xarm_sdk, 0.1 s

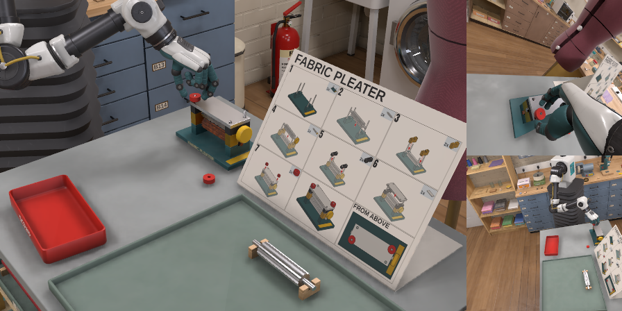R 423 -335 119, 0 1 -100, 99 -14 0, 32, tips 15 24 124, 24 71 126, 6 70 125, -10 41 65, -22 40 58. Base. Camera 429 -1702 786, 5 85 -52, 100 -6 0
arm.set_servo_cartesian([423.3, -334.7, 119.4, 179.8, -0.7, 82.0])
arm.set_gripper_position(282)
arm.move_thumb(15.1, 23.7, 124.0)
arm.move_index(23.8, 70.5, 125.5)
arm.move_middle(6.5, 70.5, 125.3)
arm.move_ring(-9.9, 41.1, 64.8)
arm.move_little(-22.0, 39.7, 58.0)
base.move(0.0, 0.0, 0.0)

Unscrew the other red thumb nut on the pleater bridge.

arm.set_servo_cartesian([424.0, -333.7, 119.3, 180.2, -0.1, 56.0])
arm.move_thumb(15.0, 23.8, 124.0)
arm.move_index(24.0, 70.2, 125.5)
arm.move_middle(6.5, 70.9, 125.3)
arm.move_ring(-9.9, 40.1, 65.8)
arm.move_little(-21.8, 39.6, 57.9)
